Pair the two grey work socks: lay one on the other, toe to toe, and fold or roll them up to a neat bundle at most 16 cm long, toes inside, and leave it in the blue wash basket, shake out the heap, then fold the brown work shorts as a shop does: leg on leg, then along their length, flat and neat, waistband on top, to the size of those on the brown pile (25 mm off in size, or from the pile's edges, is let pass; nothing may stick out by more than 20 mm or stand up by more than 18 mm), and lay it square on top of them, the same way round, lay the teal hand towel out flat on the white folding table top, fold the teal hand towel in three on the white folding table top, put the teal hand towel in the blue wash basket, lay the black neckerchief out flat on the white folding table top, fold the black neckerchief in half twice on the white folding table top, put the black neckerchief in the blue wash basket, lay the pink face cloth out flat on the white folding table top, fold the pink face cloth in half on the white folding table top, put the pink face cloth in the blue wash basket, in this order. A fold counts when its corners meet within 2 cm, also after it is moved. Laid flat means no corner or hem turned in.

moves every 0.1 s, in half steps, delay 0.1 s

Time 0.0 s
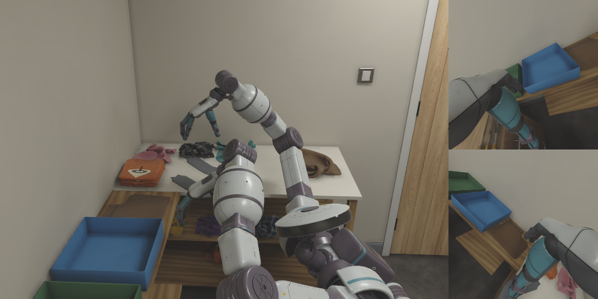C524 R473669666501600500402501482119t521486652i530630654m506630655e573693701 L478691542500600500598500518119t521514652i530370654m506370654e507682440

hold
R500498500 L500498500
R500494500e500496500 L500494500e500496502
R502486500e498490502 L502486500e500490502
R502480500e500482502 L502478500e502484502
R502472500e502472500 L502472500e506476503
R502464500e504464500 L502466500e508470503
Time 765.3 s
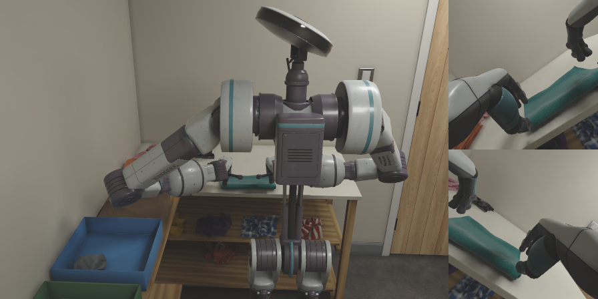C524 R555737696503587549499451587026t521535653i530581655m506582654e667690626 L500737699503587550487550414044t517491654i530426655m506427654e405685578

Lt497519498
Lt497519496
Lt497517496
Lt498515495
Lt498514494
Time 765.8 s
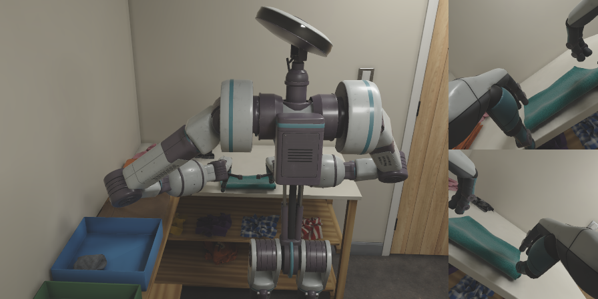C524 R555737696503587549499451587026t521535653i530581655m506582654e667690626 L500737699503587550487550414071t513520649i530428655m506428655e405685578

hold
Lt499506497
hold
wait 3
L500500502
hold
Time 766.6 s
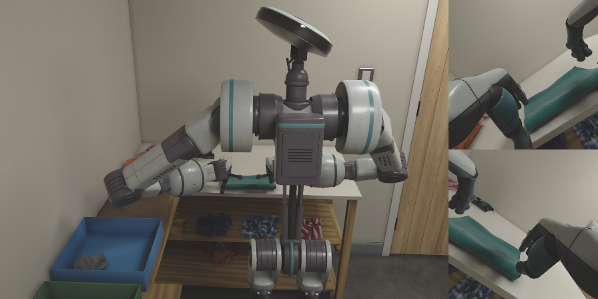C524 R555737696503587549499451587026t521535653i530581655m506582654e667690626 L500737700503587550487550414080t511529644i530428655m506428655e405685578

hold
hold
Rt497481500i500492500m500491501
Rt495470500
Rt495473501i500492500m500492500
Rt496476499
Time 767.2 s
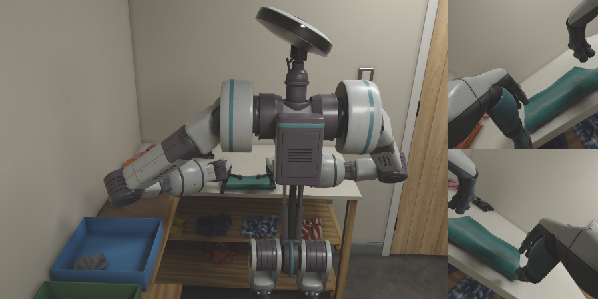C524 R555737696503587549499451587044t517509654i530573655m506573655e667690626 L500737700503587550487550414080t511529644i530428655m506428655e405685578

Rt497480497
Rt497480496
Rt497483495
Rt498485495
Rt498486494
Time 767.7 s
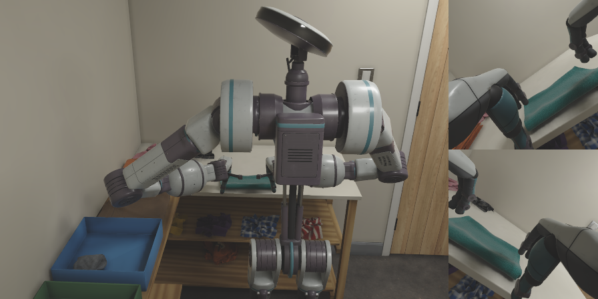C524 R555737696503587549499451587072t512480648i530571655m506572655e667690626 L500737700503587550487550414081t511529644i530428655m506428655e405685578

hold
hold
R500502504498500500500 L500502504496500500500
R499506510494500499500 L499504508494500499500
R496510518490500501500 L499508514490500501500
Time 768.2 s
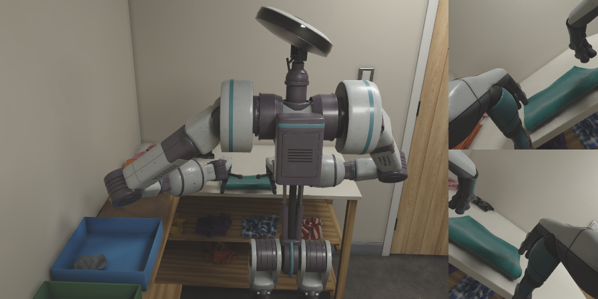C524 R555738696503588548499452588079t512473645i530571655m506572655e667690627 L500738700503588548487548413081t511529644i530428655m506429655e405684580

R496514522486500501500e492490517 L498514518484500501500
R496516522482500500500t500498499e492488521 L498518518480500500500
R496518520480500500500e492488517 L499520516480500500500
R499524514484500501500e493496509 L499524512484500501500
R501524512488500501500e495498506 L499524510488500501500
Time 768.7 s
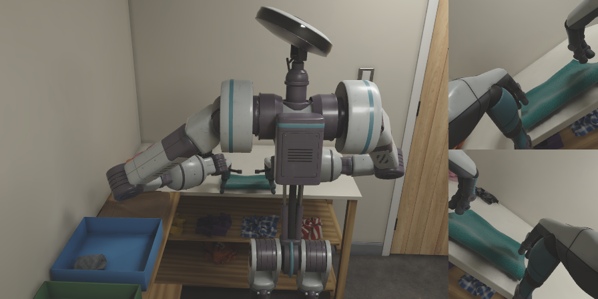C524 R554742701503594535499465594080t511471645i530571655m506572655e665688631 L500742704503594535487535407081t511529644i530428655m506429655e405683588

R501528506492500501500e498502502 L499528506490500501500
R501522506494500501500 L501520506
R502518504 L500520502496500500500
R500514502498500500500 L500516500
L500506500498500500500
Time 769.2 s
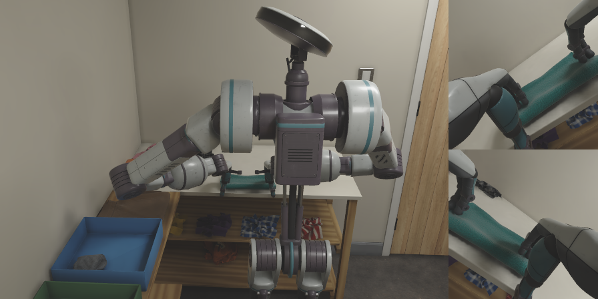C524 R555748702502595530500470595080t511471645i530571655m506572655e664689631 L500748705502595530487530405081t511529644i530428655m506429655e407684590

L500502500
hold
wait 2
R500502500 L500502500
R500504500
L500504500
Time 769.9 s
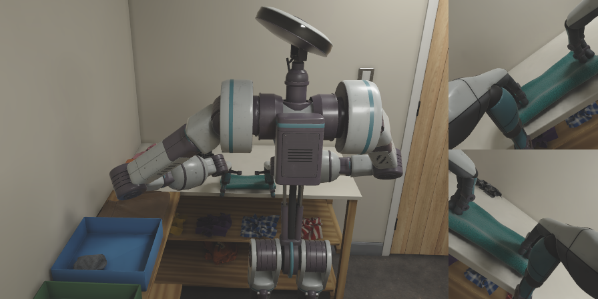C524 R555749702502595530500470595080t511471644i530571655m506572655e664689631 L500749705502596529487529405081t511529644i530428655m506429655e407685590

R500504500 L500504500
R500504500 L500506500
R500504500
R500502500
hold
hold
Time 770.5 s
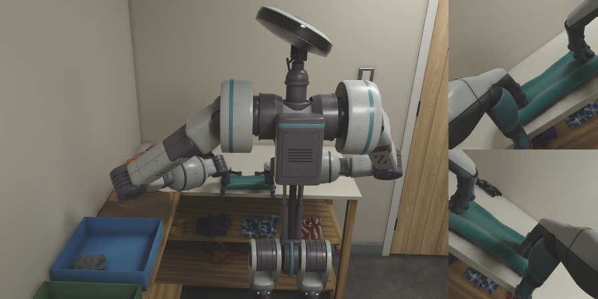C524 R555750702502595530500470595080t511471644i530571655m506572655e664689630 L500749705502596529487529405081t511529644i530428655m506429654e407685590

R500502500 L500502500
L500504500
R500504500
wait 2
R500502500
R500504496 L498504496
R499504488 L499504488
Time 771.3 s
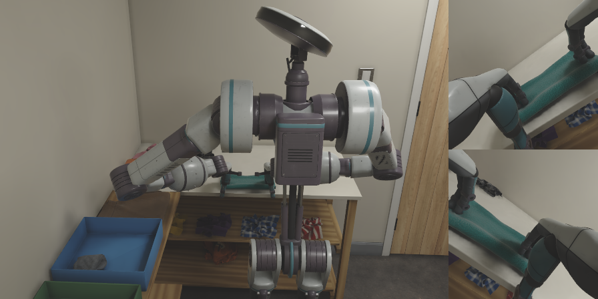C524 R555750702502595530500470595080t511471644i530571655m506572655e664690630 L500750705502596529487529405081t511529644i530428655m506429654e407685589

R500502482 L498504482
R498502480 L498502480
R498504480 L498502480
R498504480 L500504478
R499502484 L500504482
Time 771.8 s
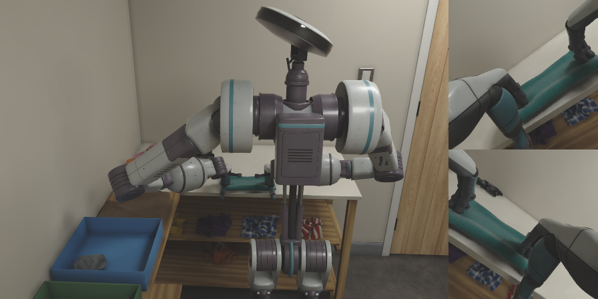C524 R554750697502595530500470595081t511471644i530572655m506573655e664691628 L500750700502596530487530405082t511529644i530427655m506428655e406684586

hold
hold
R500504500498500500500
hold
hold
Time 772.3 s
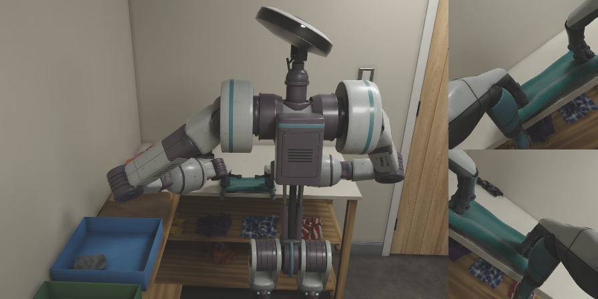C524 R554750696502595530500470595081t511471644i530572655m506573655e665692627 L500750699502596530487530405082t511529644i530427655m506428655e406684585

R502498500 L500498500
R502494500 L500494500
R500488502 L500488502
R500482504498500502500 L500484504
R499480508 L499482506
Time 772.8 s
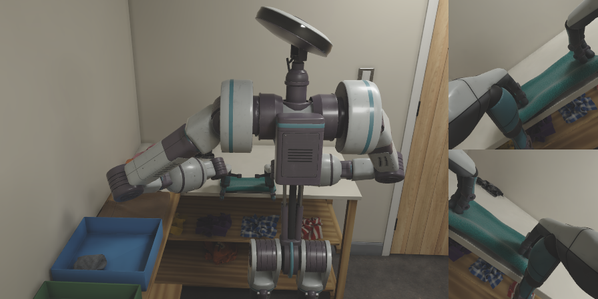C524 R554749696502596530500470596081t511471644i530572655m506572655e665691628 L499748699502596529487529405081t511529644i530428655m506428655e405683586

R501484512e503486512 L501486508500500502500
R501490514 L501490514
R502492518 L502494518
R501498516 L500496518
R501498514 L501498514
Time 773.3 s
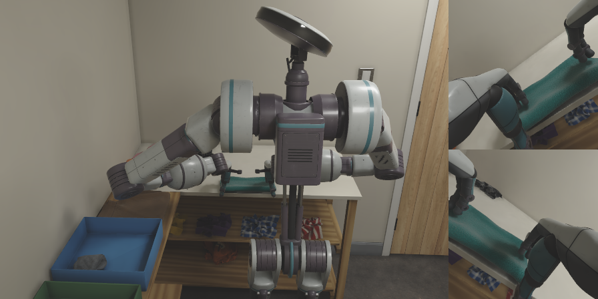C524 R554745699502596529500471596080t511471644i530572655m506572655e665689630 L500745702501596529487529405081t511529644i530428655m506428655e406683589

hold
hold
R500502500
hold
L500502500498500500500
R500504502494500499500 L502504502494500499500
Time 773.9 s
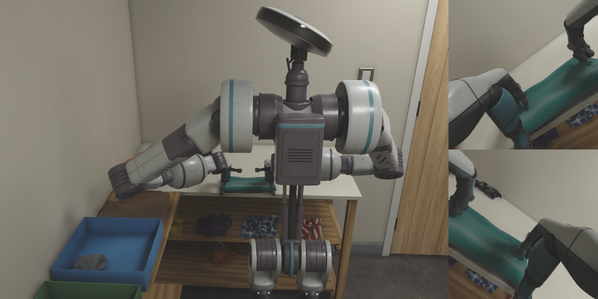C524 R554745701502596529500471596080t511471644i530572655m506572655e665689630 L500745703501596529487529405081t511529644i530428655m506428655e406683589

R500508504488500499500 L501508506488500501500
R499510506486500501500 L501510506486502501500
R499510506486500501500 L499512506484502501500
R500510504486500501500 L499510506486500501500
R500510504486500501500 L501508506486500501500
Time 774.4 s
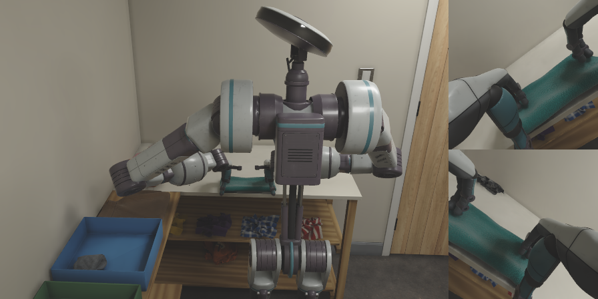C524 R554747701502598519500481598080t511471644i530572655m506572655e664688632 L500747704501598519486519403081t511529644i530428655m506429655e407682595

R501508506 L501506508
R501502510e499490510 L501502510496500500500e501494514
R501500512e499492510 L501500510
R501500514 L501500512
R501502512 L501504512
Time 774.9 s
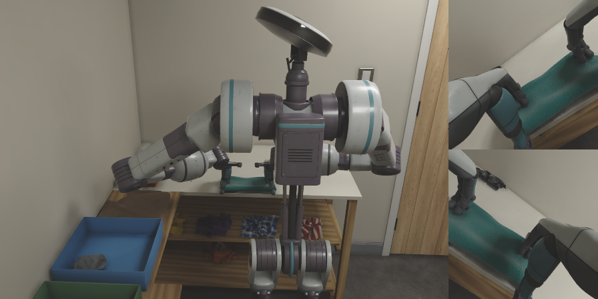C524 R555748703501599514500486599080t511471644i530571655m506572655e663686634 L500748706501599514486514402081t511529644i530428655m506429654e408682598

R501498512 L501498514
R499498512 L501498514
R499502512 L501502512
R499500508
hold
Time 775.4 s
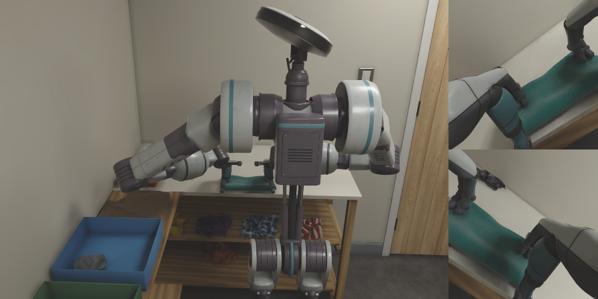C524 R555748706501599514500486599080t511471644i530571655m506571655e663686635 L500748709501599514486514402080t511529644i530429655m506429654e409683600

hold
hold
R502496500498500500500t510518509i500508500m500508500 L500496500498500500500t510481509i500492500m500492500
R502490502496500500500t510522509 L500490500t510478509
R502482502494500501500t508522507 L500482502496500500500t508478507
R500478500492498501500t502515502 L500478502492500501500t503487502
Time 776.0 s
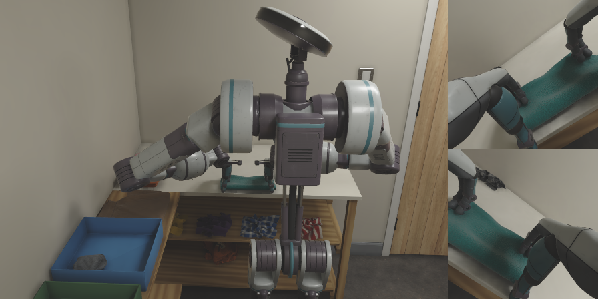C524 R555747707501599513500487599069t520488652i530578655m506578655e663685636 L500747709501599513486513402069t520511652i530422655m506422654e409682601

R502474502492498501500t501512500 L498474504490500501500t501491500
R504474504490500501500t500511500 L499474506490500501500t500491500
R503480506488500501500t500510500e501480516 L497480506490500501500t500490500
R501484506488500501500t500510500e498480518 L499484508488500501500t500489500
R501490512486500501500t500511500 L499490512486500501500t500489500
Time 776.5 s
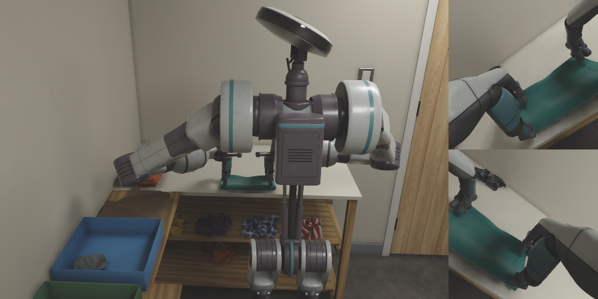C524 R555741707500600504499496600051t522508653i530579655m506579655e664681639 L500741710500600504486504401053t522494653i530421655m506421654e409679606

R501492516484500501500t500511500 L502494518484500501500t500489500
R502492524482500500500t500512500 L504494522482500502500t500489500
R502494528482500500500t500512500 L502494526482500502500t500489500
R503498530482500500500t500512500 L501496530482500502500t499488500
R503496532482500502500t500511500 L503498532482500500500t499488500
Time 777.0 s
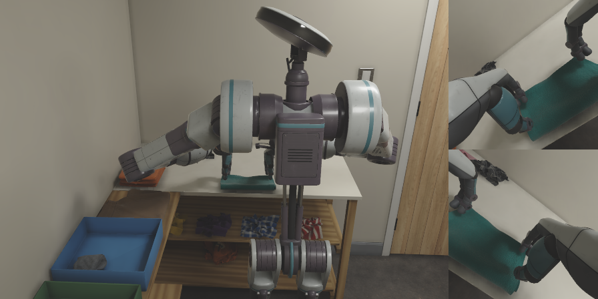C524 R556739712500599489499511599034t522525653i530579655m506579655e661677644 L500739715499599489486489402036t522477653i530421655m506421654e413679615

R503498532482500502500t500506500 L503498532482500500500t500488500
R501498532482500502500t500505500 L501498530482500500500t500496499i499503499m500501499
R501500530484500501500t500502499i500498499m500499499e480484522 L502500528482500502500t501490497i499508497m500504498e526494542
R502502528484500501500t500507498i500495498m500497499e480484522 L502502528484500503500t500498500i500499500m500499500
R502506524482500500500t499502500i500501500m500501500 L502504528484500503500t500496499i500501500m500500501
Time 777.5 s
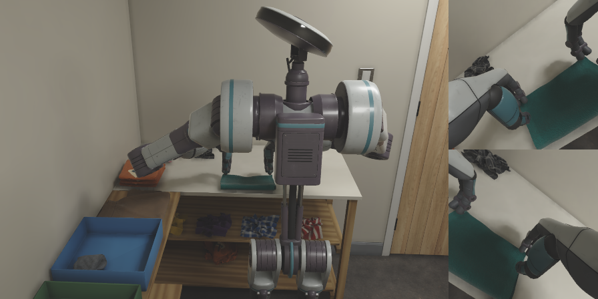C524 R556739719499596473499527596023t522535653i530578654m506579654e656674649 L501739722498596473486473405018t522462652i529426653m506423653e421678627

R504506524482500500500t500503500i500499500m500499500 L502510524482500500500t501491498i500504499m500502500
R502506522486500501500t500507498i500496499m500498499 L502506522484500501500t501484496i500510497m500505498
R500506520488500501500t500499501i500501501m500501501 L502506520486500501500t499504501i500496501m500499500
R501508514490500501500m500502501 L501506514490500501500t499510503m500496501
R501504510492500501500i500504501 L501504510494500501500t499511503
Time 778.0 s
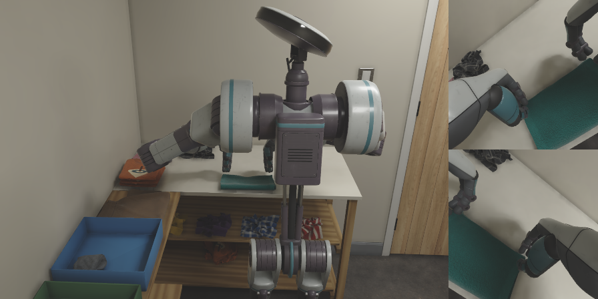C524 R556740724498591460499540591017t522540653i530576654m506578654e650672653 L501740727498591460487460410011t522456651i530426653m506424653e428678635

Li500497501m500498501
hold
R500500500 L500502498500500500500
hold
hold
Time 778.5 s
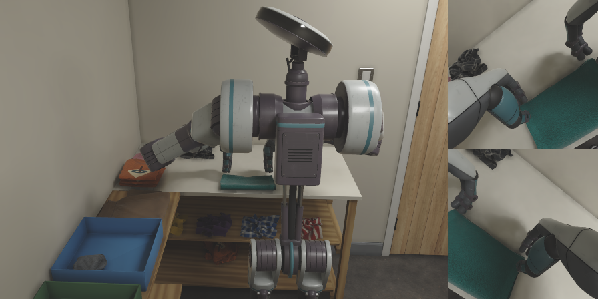C524 R556741725497590457498543590022t521537654i530579655m506579655e649672653 L501741728497591458487458410022t521463653i530421655m506420655e429678636

hold
R500502500 L498502500
R500506500 L498506500
R500510500 L500510500
R500514500500502500500 L500514502
R500516500 L500518502
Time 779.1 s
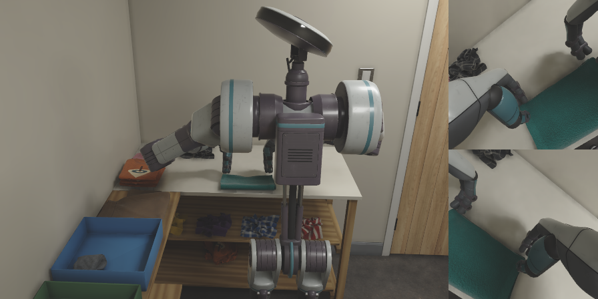C524 R556742725497590457499543590022t521537654i530579655m506579655e649673653 L501742728497591458487458410022t521463653i530421655m506420655e429679635

R500518498 L500520502
R500518498 L500518500
R500516500 L500514500
R500512500502500500500 L500510500
R500508500 L500508500
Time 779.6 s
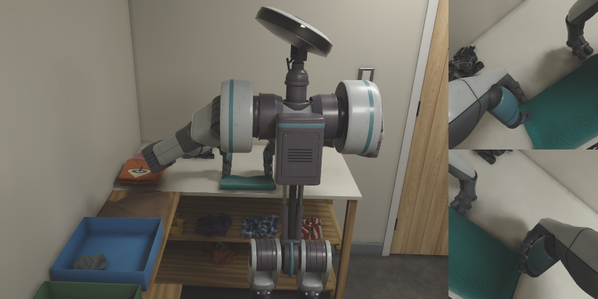C524 R556746725497590457499543590022t521537654i530579655m506579655e648675652 L501746728497591458487458410022t521463653i530421655m506421655e430680635

hold
hold
hold
hold
R502500502t500506500i500497500m500496500 L500502500t500497500i500504500m500504500
Rt500507500i500495500m500495500 L502502502t500495500i500506500m500505500
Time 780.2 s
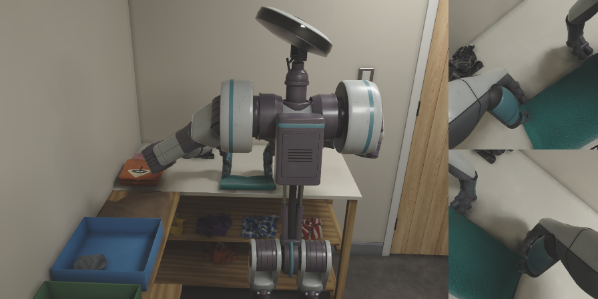C524 R556747725497591458499542591020t521538654i530578655m506579655e648675652 L501747728497591458487458410021t521463653i530422655m506421655e430681635

Rt500507500i500495500m500494500 L502500504i500506500m500505500
R500500502t500506500i500495500m500494500 Lt500496500i500506500m500505500
R500500504t500506500i500495500m500494500 L500500502t500496500i500506500m500505500
Rt500506500i500495500m500494500 L502500502i500506500m500505500
Rt500506500i500495500m500494500 Lt500496500i500507500m500506500
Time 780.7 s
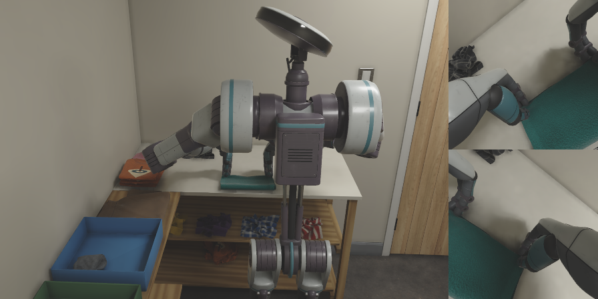C524 R557747726497591458499542591001t522548654i530570655m506569655e648675652 L501747729497591458487458410005t522456653i530431655m506430655e431681635

Rt500506500i500494500m500494500 Lt500496500i500507499m500506499
Rt500506499i500494499m500494499 Lt500496500i500507499m500506500
Ri500493499m500495499 Lt500495500m500505500
Rt500509497i500494498m500497498 Lt500493500m500505500
Rt502520492i499488495m501494496 Lt500491497i500507497m500503498
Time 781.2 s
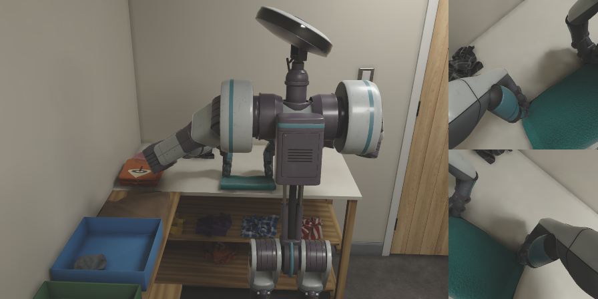C524 R557747726497591458499542591000t521552654i530565655m506563655e648675652 L501747729497591458487458410000t521454655i530436655m506437655e431681635

Rt503532486i499480491m501490494 Lt502478492i499516494m501507496
Rt505534484i499478489m501490495 Lt504466486i498523490m501511494
Lt504463484i498524489m501512494
Lt504467485
hold
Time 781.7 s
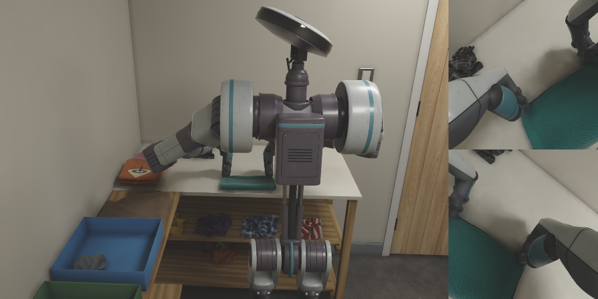C524 R557747726497591458499542591000t520555653i529566655m506560653e648675652 L501747729497591458487458410000t520450653i530440654m504439654e431681636

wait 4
R500496500500500498500t505526488i500481492m501495497 L500498500t505473488i499516492m503508495
R500492500502500498500t503506496i501496497m500507500 L498494498502498500500t503491495i500500498m502496498
R498488500506500499500t502486500i501514501m500521503 L498488498506498501500t502510499i500485501m500481501
R498486496508500501500t501479501i501515500m500517502 L498486496508500501500t500517501i501480501m501485500
R499486494508500501500i500514501m500514501e514492497 L501486494508500499500t501519502i500483501m501484501
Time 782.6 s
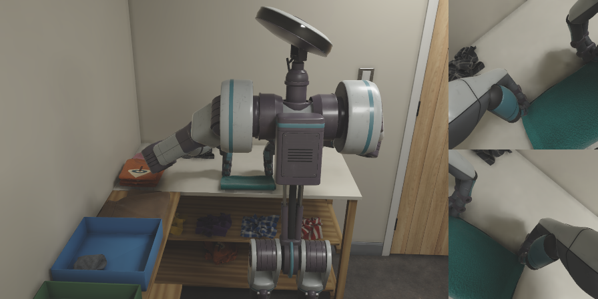C524 R556745726498592461500539592003t521549652i530572655m506574655e649675652 L501746729497592460488460409003t521453651i530432654m505427654e429680634

R501488494510500499500i500506500 L501488492510500499500t500510501i499490500m501493500
R501494494512500497500 L499492492512500499500
R499500490514500499500 L497498490516500499500
R499500490516500499500 L499500490516500499500
R499498490516500499500 L499500490516500499500
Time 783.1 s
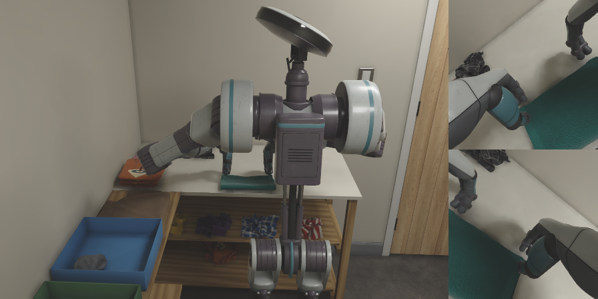C524 R556744724498596471500529596028t521534653i530582655m506582655e653675650 L501744727498596471487471405029t521467653i529417655m506417654e424680628

R499500492512500499500 L501500494512500499500
R498506496 L501506494
R500512498502500500500 L500512498
R500516500 L500516500502500500500
R500518498 L500518500
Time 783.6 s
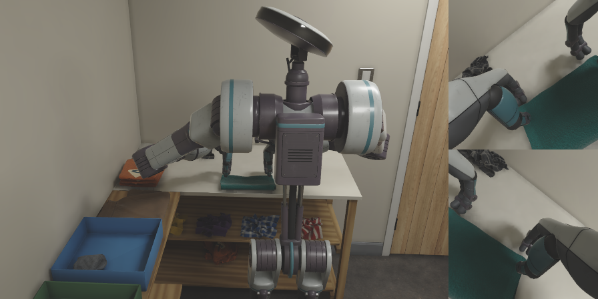C524 R556745723499598478500522598028t521534654i530582655m506582655e655676648 L501745726498597478487478403029t521467653i529417655m506417654e423681625

R500516498502500500500 L500516498
R500514498 L498514498e496498500
R500510500 L500512498
R500506502
hold
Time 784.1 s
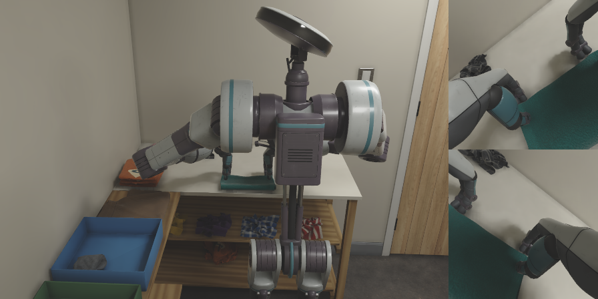C524 R556749723499598479500521598028t521534654i530582655m506582655e654678647 L501749726498598478487478403029t521467653i529417655m506417654e422682625

hold
hold
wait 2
Rt500505500i500495500m500496500 L500502502t500496500i500504500m500503500
Rt500507500i500493500m500494500 Lt500494500i500505500m500505500
R500502502i500493500m500494500 L500502504i500505500m500505500
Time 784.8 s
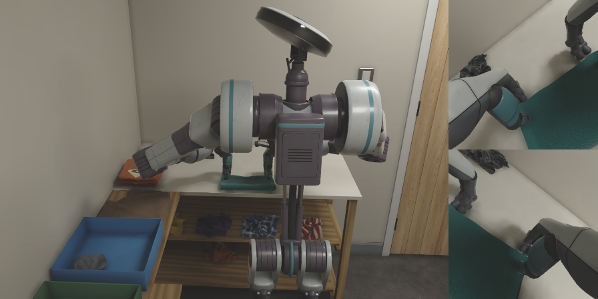C524 R556749723499598479500521598023t521536654i530579655m506580655e654678647 L501749726498598478487478403026t521465653i529419655m506419654e423682625

Rt500506500i500493500m500494500 Lt500495500i500506500m500505500
Rt500505500i500493500m500494500 L500502504t500496500i500506500m500505500
R500500502t500505499i500493499m500494499 Lt500495500i500506500m500505500
Rt500506499i500492499m500494499 Lt500495500i500506500m500505500
Ri500493500m500495500 Lt500494500i500507500m500506500
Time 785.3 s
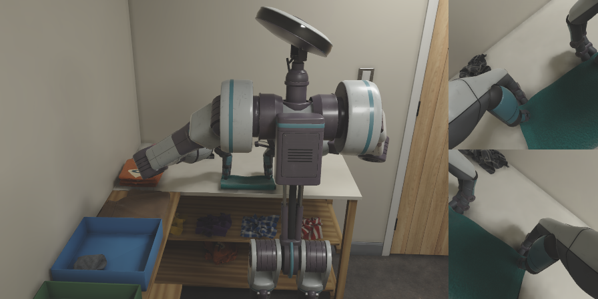C524 R556749724499598479500521598005t522544653i530568655m506571654e654678647 L501749727498598478487478403013t522460654i529427655m506426655e423682626

Rt500505500i500494500m500495500 Lt500493499i500507499m500506499
Rt500506500i500493499m500495500 Lt500493499i500508499m500506499
Rt500502500i500495499m500495500 Lt499493499i500508499m500506500
Rt500505499i500494499m500499500 Lt499498499m500505500
Rt501517494i499487495m500496497 Li500503499m500506500
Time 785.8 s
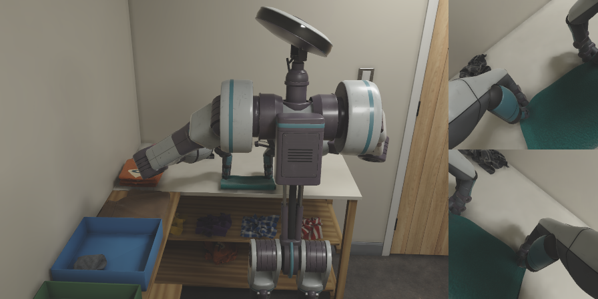C524 R556749724499598479500521598000t521544655i530565656m506564655e654678647 L501749727498598478487478403003t522457654i530434656m506434655e423682626

Rt503529489i498480492m500492495 Lt500488497i500508497m500503498
Rt504537484i498474488m501489494 Lt502475492i499515494m500506496
Lt503464486i499522490m501509494
Rm501491495 L500500502t504463485i499525489m501509495
hold
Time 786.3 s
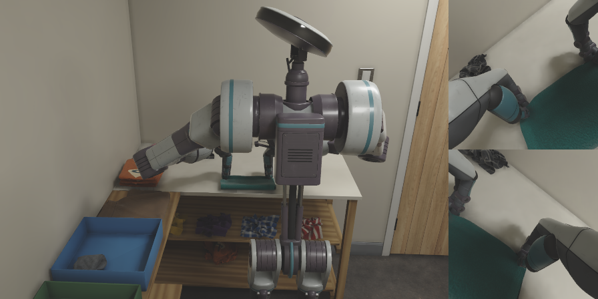C524 R556749723499598479500521598000t521546654i529564655m506562654e654678647 L501749727498598478487478403000t522456654i529436655m506437654e423682626

hold
R500496502496500500500 L500498502498500500500t504463484m500509495
R500492502492500501500 L500492502492502499500
R500490504488500501500e493484513 L500492504490502499500
R501494506488500501500 L501494506488502499500
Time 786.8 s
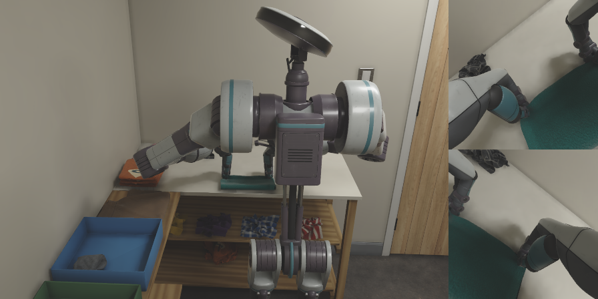C524 R556748724498597475500525597000t521546654i529564655m506562653e653677649 L501748727498597475486475404000t522456654i529436655m505439653e424681627

R501494510488500501500 L501498508488500501500i499525488m502508496
R501498508488500501500 L501496510488500501500
R501498512488500501500 L501498512488500501500
R501498514488500501500 L501498514490500501500
R501500510 L501500510i497525489
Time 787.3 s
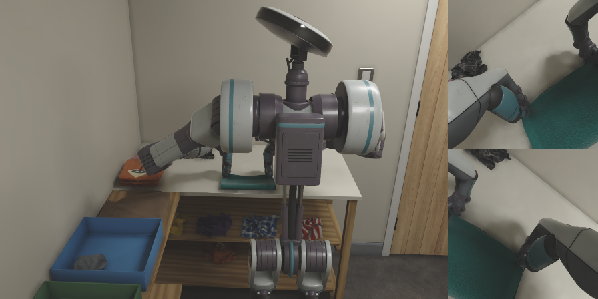C524 R556746726498594465500535594000t521546654i529564655m506562653e650674652 L501747729498594465486465407000t523455654i531436655m506439653e428680633

L499500506498500500500
hold
hold
R500500500
hold
